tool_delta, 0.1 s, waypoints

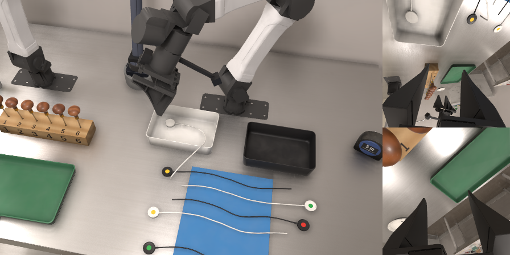R -532 698 513, 10 92 -38, 79 -31 -53, 75. L -74 663 557, -46 86 -24, -4 -29 -96, 59. Camera 814, -1 81 59, 100 1 0

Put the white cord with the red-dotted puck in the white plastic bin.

R500500500 L545551524497513459469
